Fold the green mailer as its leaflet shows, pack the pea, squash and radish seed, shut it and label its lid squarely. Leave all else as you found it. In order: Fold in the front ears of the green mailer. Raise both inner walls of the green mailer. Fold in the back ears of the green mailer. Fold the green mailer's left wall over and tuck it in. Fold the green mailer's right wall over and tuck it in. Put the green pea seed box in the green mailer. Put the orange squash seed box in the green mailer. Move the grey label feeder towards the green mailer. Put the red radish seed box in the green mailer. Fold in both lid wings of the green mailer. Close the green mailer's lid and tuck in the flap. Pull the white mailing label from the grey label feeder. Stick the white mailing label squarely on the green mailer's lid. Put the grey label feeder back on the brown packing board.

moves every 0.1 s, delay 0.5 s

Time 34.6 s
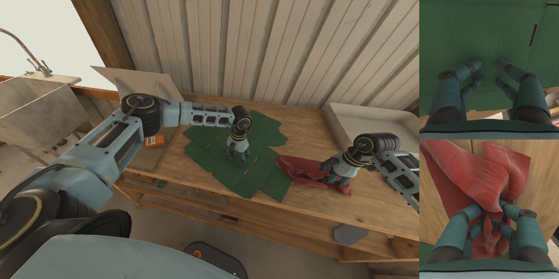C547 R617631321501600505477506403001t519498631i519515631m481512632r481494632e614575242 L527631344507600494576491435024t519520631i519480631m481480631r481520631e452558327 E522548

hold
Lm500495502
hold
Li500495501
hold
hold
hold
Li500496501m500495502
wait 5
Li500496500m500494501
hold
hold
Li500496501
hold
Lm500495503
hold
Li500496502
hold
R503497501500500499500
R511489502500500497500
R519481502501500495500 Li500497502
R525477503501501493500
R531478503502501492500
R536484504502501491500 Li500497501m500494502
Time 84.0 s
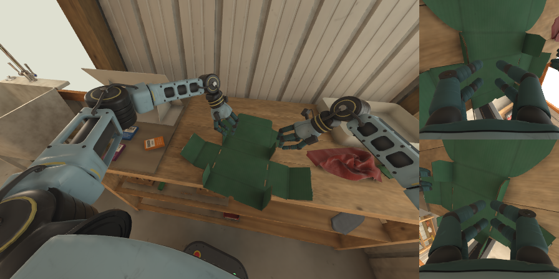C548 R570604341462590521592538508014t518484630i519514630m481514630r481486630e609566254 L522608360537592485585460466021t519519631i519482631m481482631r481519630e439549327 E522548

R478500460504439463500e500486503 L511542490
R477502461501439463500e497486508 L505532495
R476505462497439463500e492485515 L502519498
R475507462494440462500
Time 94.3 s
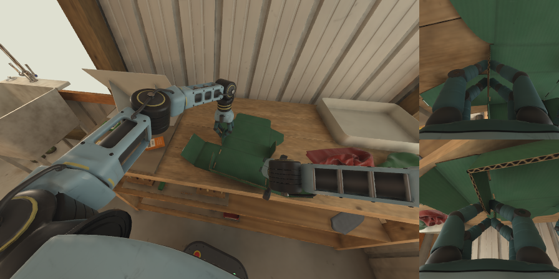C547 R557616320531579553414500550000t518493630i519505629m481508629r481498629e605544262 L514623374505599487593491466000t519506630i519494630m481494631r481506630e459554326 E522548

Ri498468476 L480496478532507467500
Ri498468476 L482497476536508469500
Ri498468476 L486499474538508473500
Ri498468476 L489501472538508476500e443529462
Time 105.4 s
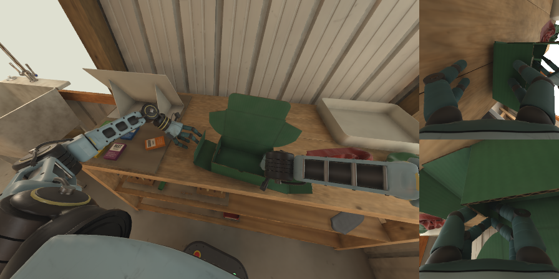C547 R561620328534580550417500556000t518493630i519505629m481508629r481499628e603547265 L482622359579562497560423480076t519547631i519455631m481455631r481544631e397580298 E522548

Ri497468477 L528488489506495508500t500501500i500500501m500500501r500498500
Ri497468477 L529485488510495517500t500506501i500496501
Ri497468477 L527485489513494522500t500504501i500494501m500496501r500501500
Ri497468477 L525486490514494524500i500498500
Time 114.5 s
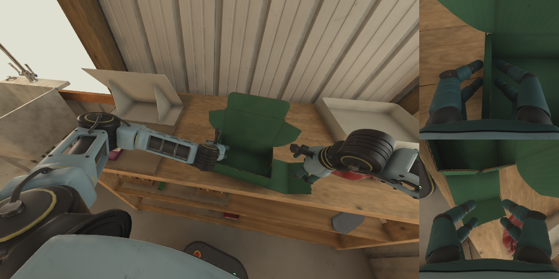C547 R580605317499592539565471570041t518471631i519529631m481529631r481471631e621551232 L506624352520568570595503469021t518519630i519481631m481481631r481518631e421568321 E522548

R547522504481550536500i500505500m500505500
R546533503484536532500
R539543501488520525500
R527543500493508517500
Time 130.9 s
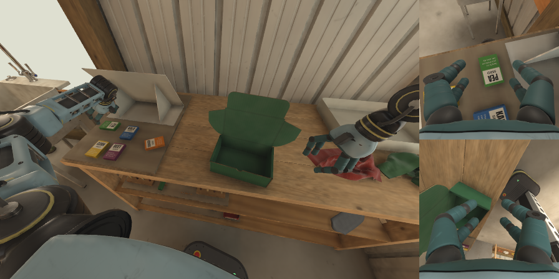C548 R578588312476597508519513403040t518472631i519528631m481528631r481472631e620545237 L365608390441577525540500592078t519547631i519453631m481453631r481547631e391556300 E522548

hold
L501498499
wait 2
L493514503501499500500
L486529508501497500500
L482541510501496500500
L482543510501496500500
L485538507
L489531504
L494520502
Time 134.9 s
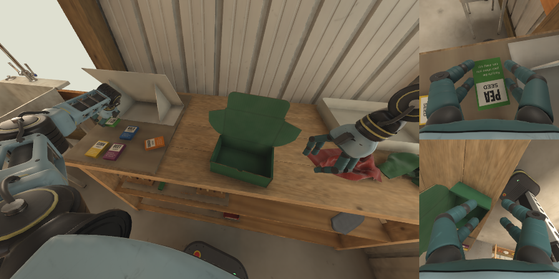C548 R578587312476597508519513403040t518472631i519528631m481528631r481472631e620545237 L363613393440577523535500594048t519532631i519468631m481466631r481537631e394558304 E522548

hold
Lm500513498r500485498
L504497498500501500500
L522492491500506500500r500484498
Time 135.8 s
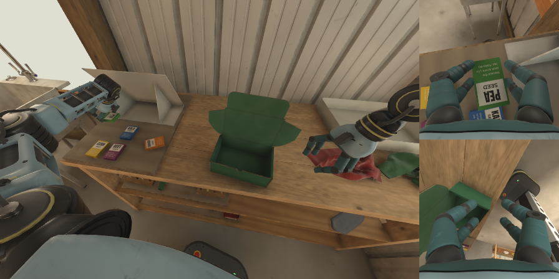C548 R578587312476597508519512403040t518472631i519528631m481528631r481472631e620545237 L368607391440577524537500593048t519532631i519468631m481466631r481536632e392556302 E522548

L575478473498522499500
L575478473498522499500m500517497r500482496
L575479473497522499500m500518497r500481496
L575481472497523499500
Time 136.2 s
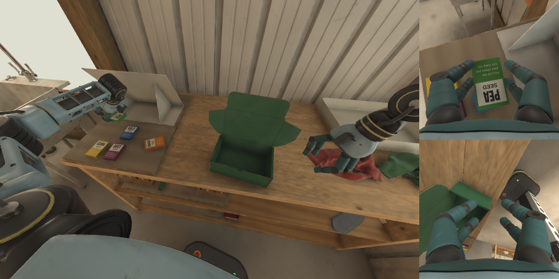C547 R578587312476597508519513403040t518472631i519528631m481528631r481472631e620545237 L384602386445577533552500586048t519532631i519468631m481465631r481535631e387554295 E522548

L576486472497523499500m500519497r500481496
L577490472498523499500
L577493472498523499500m500520496r500480496e514501521
L577496472498523499500e518500525
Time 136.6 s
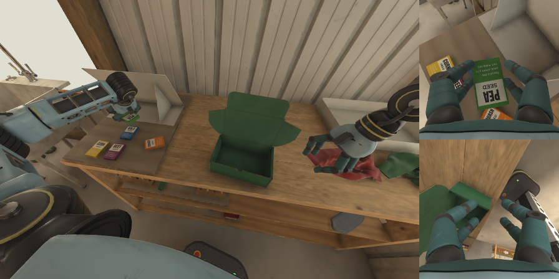C547 R578587312476597508519512403040t518472631i519528631m481528631r481472631e620545237 L407595379454578543570501571048t519532631i519468631m481465631r481534631e386553293 E522548

L577497472498523499500m500521496
L577498472498523499500
L577498472498524499500r500479495
L578499472498524499500m500522495
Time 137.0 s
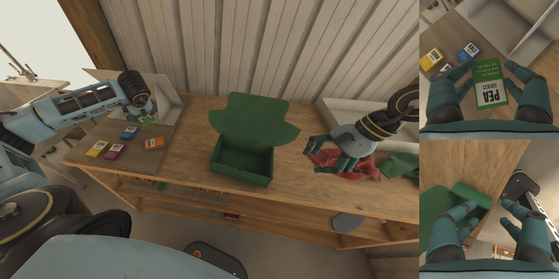C547 R578587312476597508519513403040t518472631i519528631m481528631r481472631e620545237 L430591371466579551585502553048t519532631i519468631m481465631r481534631e388553297 E522548

L577501472498524499500m500523495
L577504473498523499500r500479495e543504533
Re500500500 L576509473498523499500m500524495
L575512473498523499500r500478495
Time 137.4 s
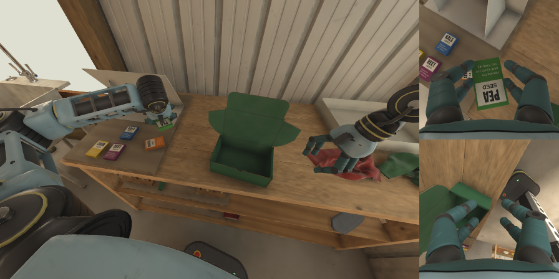C547 R578588312476597508519513403040t518472631i519528631m481528631r481472631e620545237 L453591364479580556595502532048t519532631i519468631m481465631r481534631e395554306 E522548

L575515473498523499500
L574517473498523499500m500525494
L574518473498523499500
L574519473498523499500m500526494r500477495
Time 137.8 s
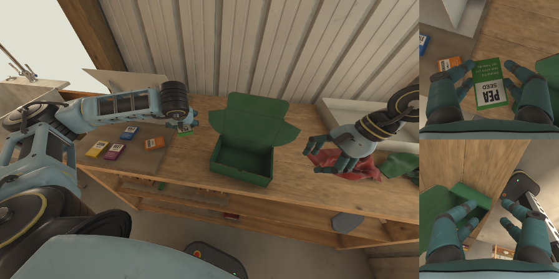C547 R578587312476597508519513403040t518472631i519528631m481528631r481472631e620545237 L477591356494581558600502508048t519532631i519468631m481465631r481534631e407555316 E522548

L574521474498523498500
L571526476498522498500
L561538482499519498500m500527493
L548551488499514499500r500476494
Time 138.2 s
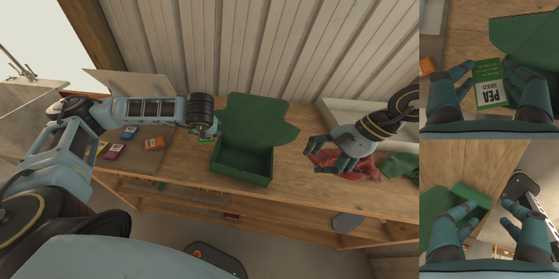C547 R578588312476597508519513403040t518472631i519528631m481528631r481472631e620545237 L500596349507583556599502484048t519532631i519468631m481465631r481534631e422557323 E522548

L531558495500509499500m500528493
L517560500
L507553502r500475494
L502544502t500507500i500493500m500522495r500481496
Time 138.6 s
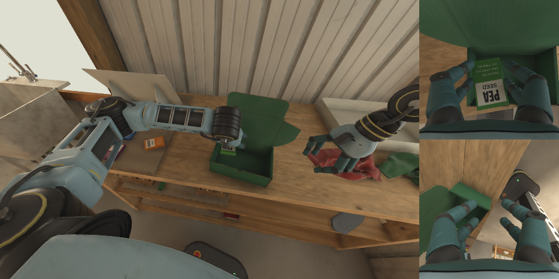C547 R578588312476597508519513403040t518472631i519528631m481528631r481472631e619545237 L522603342520584551593501462048t519532631i519468631m481465631r481534631e437561326 E522548

L499529501t500512500i500487500m500516497r500488498
Lm500514498r500490499
L499506499i500493500m500512498r500492499
Lm500510498r500493499
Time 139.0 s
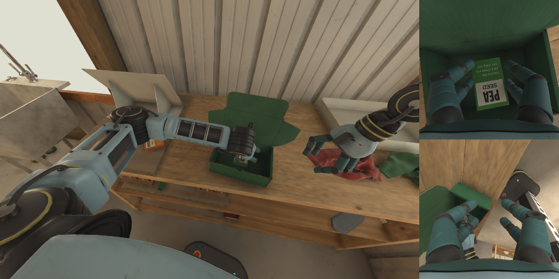C548 R578588312476597508519513403040t518472631i519528631m481528631r481472631e619545237 L533621340525584548588500453048t519532631i519468631m481465631r481534631e443569325 E522548

Lm500508499r500494500
Lm500506499r500495500
Lm500504500r500497500
Lm500502500r500498500
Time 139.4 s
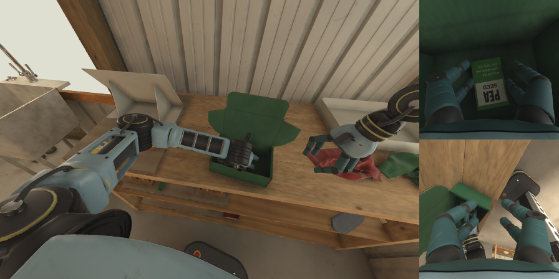C547 R578588312476597508519513403040t518472631i519528631m481528631r481472631e619545237 L533629341526584548588500453071t519544631i519457631m481465631r481536631e444572324 E522548

Lm500499500r500499500
Lm500498500r500500499
Lm500497500r500502500
Lm500496500r500503500
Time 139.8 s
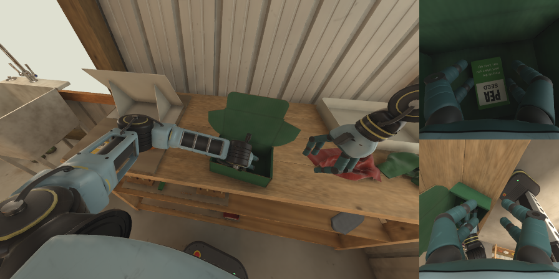C547 R578588312476597508519513403040t518472631i519528631m481528631r481472631e619545237 L533629341526584548588500453072t519544631i519456631m481466631r481537631e444572324 E522548

Lm500494500r500505500
Lm500494500r500505500
Lm500495500r500504500
Lr500503500
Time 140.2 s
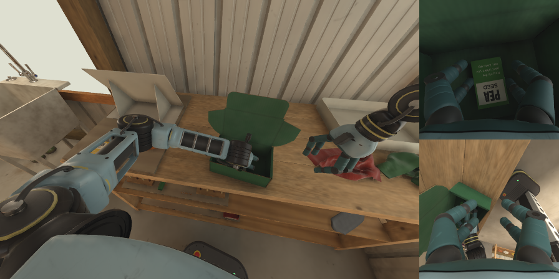C547 R578588312476597508519513403040t518472631i519528631m481528631r481472631e619545237 L533629341526584548588500453072t519544631i519456631m481464631r481538631e444572324 E522548

hold
hold
hold
hold
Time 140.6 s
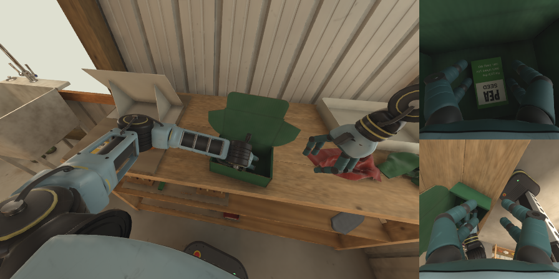C547 R578588312476597508519513403040t518472631i519528631m481528631r481472631e619545237 L533629341526584548588500453072t519544631i519456631m481458631r481542631e444572324 E522548

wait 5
L498500500
hold
hold
hold
hold
L498479498t500501500i500499500m500499500
L497458497
L492438495499498499500
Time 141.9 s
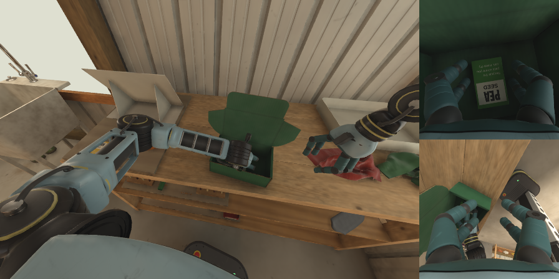C547 R578588312476597508519513403040t518472631i519528631m481528631r481472631e620545237 L533629341526584548588500453072t519544631i519456631m481456631r481544631e443572324 E522548

L485430495498494499500
L471433499496484497500
L456441505493473495500
L442452511491463493500
L433460515490456491500
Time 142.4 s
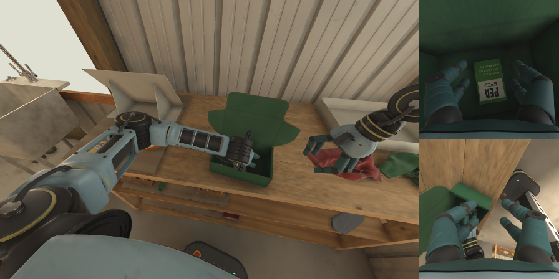C548 R578588312476597508519513403040t518472631i519528631m481528631r481472631e619545237 L532617340526584548589499454073t519545631i519455631m481455631r481544631e442569325 E522548

L428467517489452491500
L425473518488450491500
L424479519488449490500
L422486519488448490500
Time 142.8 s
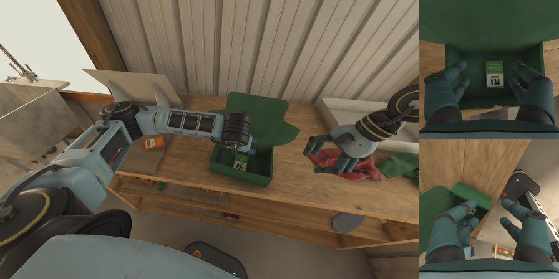C547 R578588312476597508519513403040t518472631i519528631m481528631r481472631e619545237 L519600342518586548597491479074t519545631i519455631m481455631r481544631e435562326 E522548

L421492520487448490500
L420497520487447490500
L421502520487447490500
L421507520487447490500
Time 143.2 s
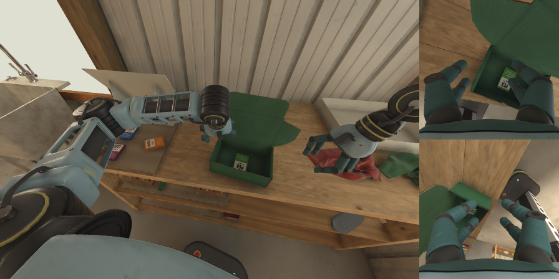C547 R578588312476597508519513403040t518472631i519528631m481528631r481472631e620545237 L497591347504590543593481530074t519545631i519455631m481455631r481544631e422559323 E522548

L422514520488449491500
L423519519488450491500
L424525519489451491500
L426528518489452491500
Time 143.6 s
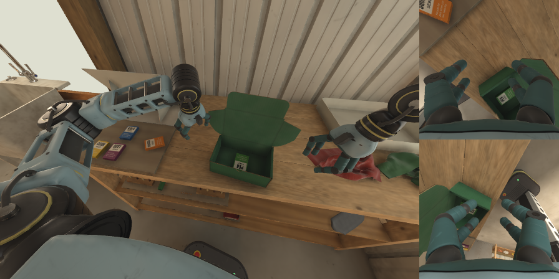C547 R578588312476597508519513403040t518472631i519528631m481528631r481472631e620545237 L476591352496595532567479572074t519545631i519455631m481455631r481544631e407558316 E522548

L430529517490454491500
L436527515491459492500
L451521511493468494500
L467514507495479497500
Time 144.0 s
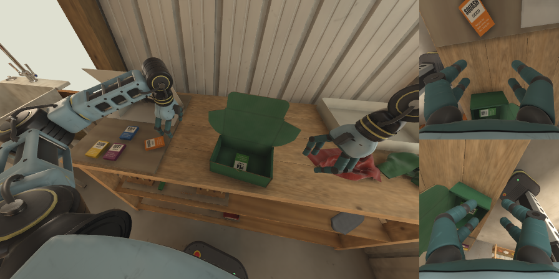C547 R578588312476597508519513403040t518472631i519528631m481528631r481472631e620545237 L450597358493599514512487598074t519545631i519455631m481455631r481544631e396557306 E522548

L482507503498488499500
hold
L498500499500498500500
L500499499
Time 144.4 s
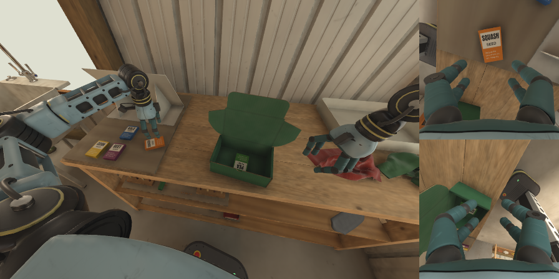C547 R578588312476597508519513403040t518472631i519528631m481528631r481472631e620545237 L433605362498600503473497596074t519545631i519455631m481455631r481544631e390556299 E522548

hold
hold
L502519499500501500500
L503537498500502500500
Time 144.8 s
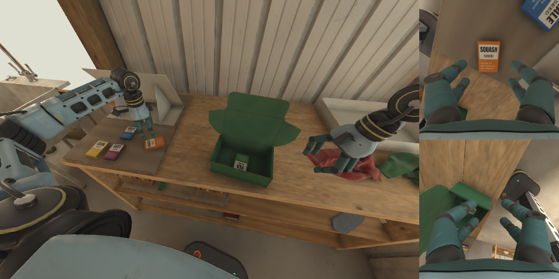C547 R578588312476597508519513403040t518472631i519528631m481528631r481472631e620545237 L429606363500600500463500593074t519545631i519455631m481455631r481544631e389556298 E522548

L504551498
L503553498500502500500
L503547498
L501538498
L501525498501501500500
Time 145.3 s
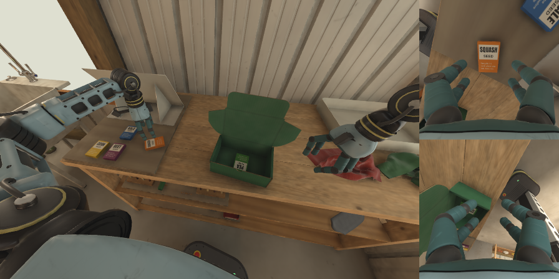C547 R578588312476597508519513403040t518472631i519528631m481528631r481472631e620545237 L429610364500600500464500593074t519545631i519455631m481455631r481544631e389557298 E522548

hold
hold
L500501499t500494500i500506500m500506500r500495500
Lt500488500i500512500m500512500r500488500
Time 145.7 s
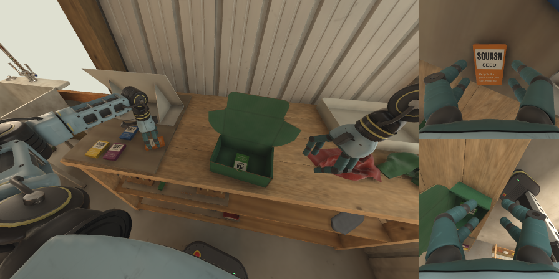C548 R578588312476597508519513403040t518472631i519528631m481528631r481472631e620545237 L430626363500600499465500594074t519545631i519455631m481455631r481544631e390560299 E522548

Lt500493500i500507500m500507500r500493500
Lt500497500i500507500m500507500r500494500
Lt500493499i500513499m500513499r500488499
Lt500491499i500516498m500516498r500485498
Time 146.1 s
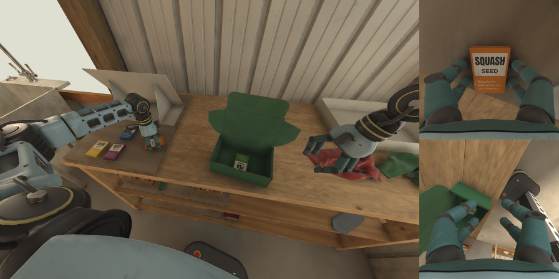C547 R578588312476597508519513403040t518472631i519528631m481528631r481472631e620545237 L430629363500600500466500594069t519542631i519457631m481457631r481543631e390561299 E522548

Lt500491499i500515498m500514498r500486498
hold
Lt500493499
hold
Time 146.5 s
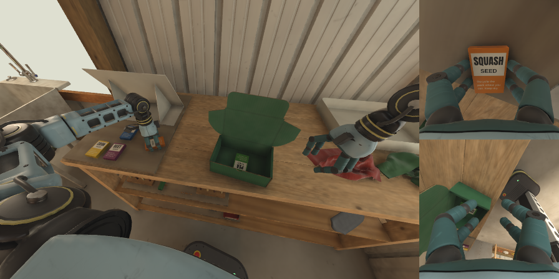C547 R578588312476597508519513403040t518472631i519528631m481528631r481472631e620545237 L430629363500600500466500594056t519535631i519463631m481464631r481536631e390561299 E522548

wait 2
L499498499
L499483499
L499464499
L500445499
L501437498
L500447498
L500462498
L500479499
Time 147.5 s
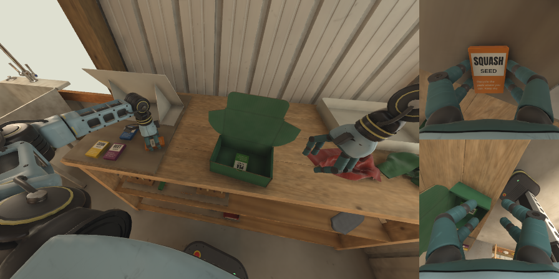C548 R578588312476597508519512403040t518472631i519528631m481528631r481472631e620545237 L430625363500600500466500594053t519534631i519465631m481465631r481534631e390560298 E522548

hold
hold
hold
hold
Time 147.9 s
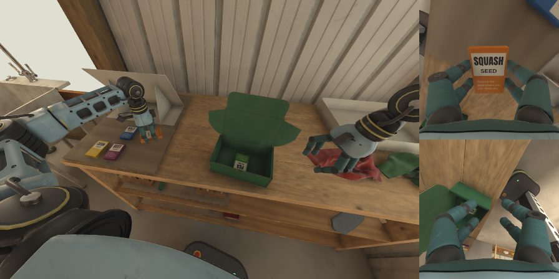C547 R578587312476597508519513403040t518472631i519528631m481528631r481472631e620545237 L430609363500600501466499594053t519534631i519465631m481465631r481534631e389557298 E522548

hold
hold
hold
L501499498
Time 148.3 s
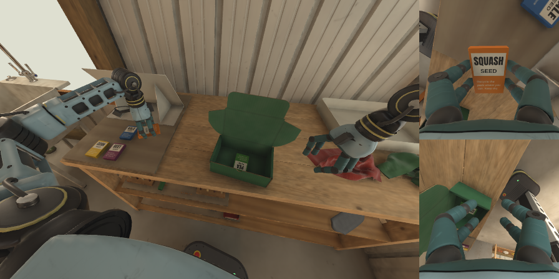C548 R578588312476597508519513403040t518472631i519528631m481528631r481472631e620545237 L430607363500600500466500594053t519534631i519465631m481465631r481534631e389556298 E522548

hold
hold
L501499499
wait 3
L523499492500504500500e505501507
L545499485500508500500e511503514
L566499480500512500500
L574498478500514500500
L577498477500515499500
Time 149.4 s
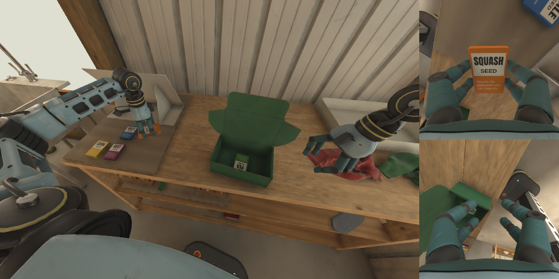C548 R578588312476597508519513403040t518472631i519528631m481528631r481472631e620545237 L431607363500600500466500594053t519534631i519465631m481465631r481534631e389556298 E522548

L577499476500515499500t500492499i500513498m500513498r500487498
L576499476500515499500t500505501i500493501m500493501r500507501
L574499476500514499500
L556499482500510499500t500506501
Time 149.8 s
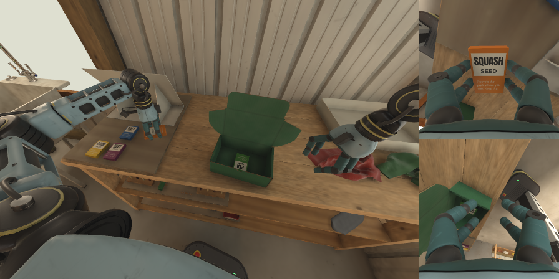C547 R578587312476597508519513403040t518472631i519528631m481528631r481472631e620545237 L443607360499600500473500596053t519534631i519465631m481465631r481534631e394558304 E522548

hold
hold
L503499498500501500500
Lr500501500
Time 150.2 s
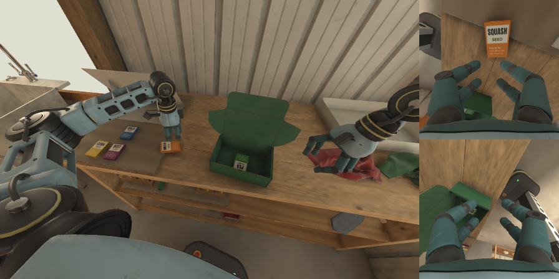C548 R578587312476597508519513403040t518472631i519528631m481528631r481472631e620545237 L469606352500600500491500600042t519531631i519472630m481472630r481527630e405562313 E522548

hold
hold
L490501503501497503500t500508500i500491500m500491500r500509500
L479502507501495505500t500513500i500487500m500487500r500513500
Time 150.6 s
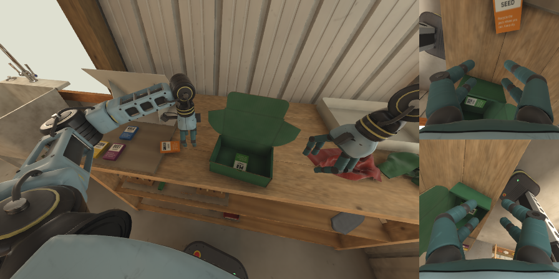C548 R578587312476597508519513403040t518472631i519528631m481528631r481472631e620545237 L477606350500600500496500600048t519532631i519468631m481468631r481532631e410564316 E522548

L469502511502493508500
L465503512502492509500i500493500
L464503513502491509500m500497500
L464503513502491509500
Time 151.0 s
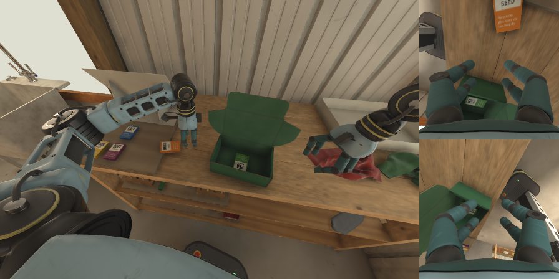C548 R578587312476597508519513403040t518472631i519528631m481528631r481472631e620545237 L477606350499600500496500600051t519534631i519466631m481466631r481534631e410564316 E522548

L466503512502492509500
L469502511502493509500
L476502508501494507500
L484501505
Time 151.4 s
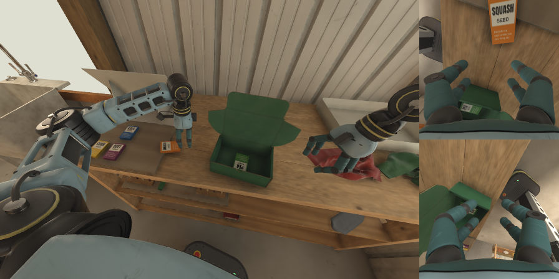C547 R578587312476597508519513403040t518472631i519528631m481528631r481472631e620545237 L469607353492600502489498599073t519545631i519456631m481456631r481544631e407563315 E522548

hold
hold
hold
L499499499
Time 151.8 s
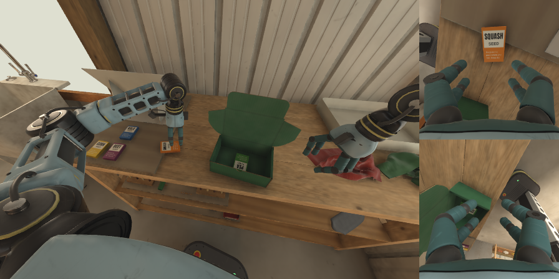C548 R578587312476597508519513403040t518472631i519528631m481528631r481472631e620545237 L458608358482598502480494598074t519545631i519455631m481455631r481545631e405562313 E522548

hold
hold
hold
L496518500
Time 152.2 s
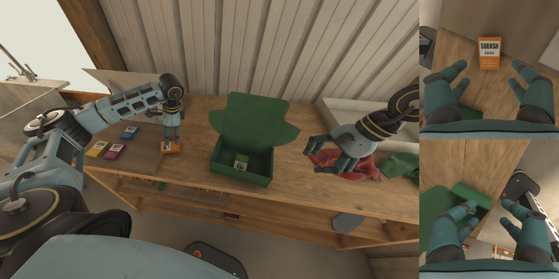C548 R578587312476597508519513403040t518472631i519528631m481528631r481472631e620545237 L456608358480598502479494598074t519545631i519455631m481455631r481545631e404562313 E522548

L493536500
L490550500
L489552500
L490546499
L491537499
L494524499
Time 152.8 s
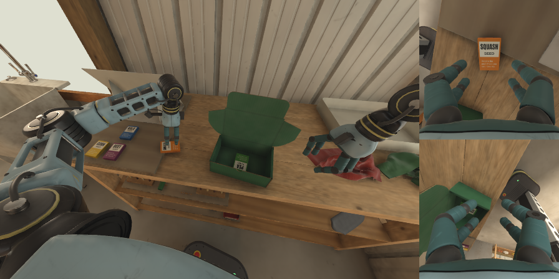C547 R578587312476597508519513403040t518472631i519528631m481528631r481472631e620545237 L455612359480598502479494598074t519545631i519455631m481455631r481545631e404563312 E522548

L497513499
hold
Lt500494500i500506500m500506500r500493500
Lt500488500i500512500m500512500r500488500
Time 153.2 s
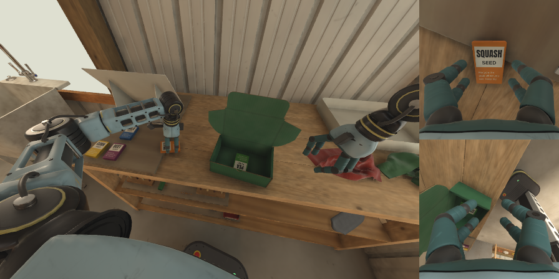C548 R578587312476597508519513403040t518472631i519528631m481528631r481472631e620545237 L452628359480598501479494598074t519545631i519455631m481455631r481545631e403566310 E522548

Lt500496500i500502500m500502500r500498500
Lt500495500i500506500m500506500r500494500
Lt500491500i500512499m500512499r500488499
Lt500487499i500517498m500517498r500483498
